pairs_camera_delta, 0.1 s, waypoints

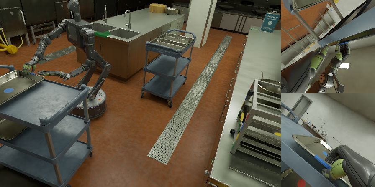R -1005 -178 1747, -14 99 -8, -5 -9 -99, 23, tips 15 25 125, 21 64 125, 4 63 125, -12 60 122, -28 64 109. L -915 -258 1868, -33 -71 -62, 89 -46 5, 29, tips 55 -104 74, 27 -143 97, 4 -153 102, -17 -145 97, -40 -124 84. Base. Camera 1762, 7 -83 -55

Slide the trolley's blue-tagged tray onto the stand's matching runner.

R: position x=+0 y=+1 z=+0 rotation rx=+0.0 ry=+0.1 rz=+0.0 grip=-3 thumb thumb_x=+0 thumb_y=+0 thumb_z=-1 index index_x=+0 index_y=-3 index_z=+0 middle middle_x=+0 middle_y=-4 middle_z=+0 ring ring_x=+0 ring_y=-6 ring_z=+0 little little_x=+0 little_y=-4 little_z=+0 | L: position x=-11 y=+27 z=-16 rotation rx=-0.4 ry=-0.2 rz=+0.1 grip=-1 thumb thumb_x=-1 thumb_y=+0 thumb_z=+1 index index_x=+0 index_y=+0 index_z=+0 middle middle_x=+0 middle_y=+0 middle_z=+0 ring ring_x=+0 ring_y=+0 ring_z=-1 | base forward=+0 left=+0 turn_left=+0.0
